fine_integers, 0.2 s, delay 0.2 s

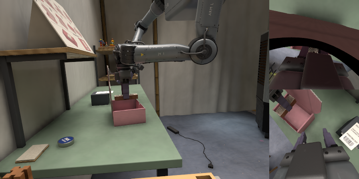R 331 -197 157, 39 50 -77, 79 -61 1, 60. L 339 12 112, 1 1 -100, 5 -100 -1, 35. Base. Camera 396 766 268, -13 -98 -17, -99 14 -6
33060,-19746,15709,-24356,-12010,-8774,6002,33948,1205,11187,-31350,-848,-116,3532,0,0,0

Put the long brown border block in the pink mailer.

33033,-19741,15654,-24351,-12000,-8765,6002,34248,1181,8454,-31352,-851,-113,2939,-9,-3,0
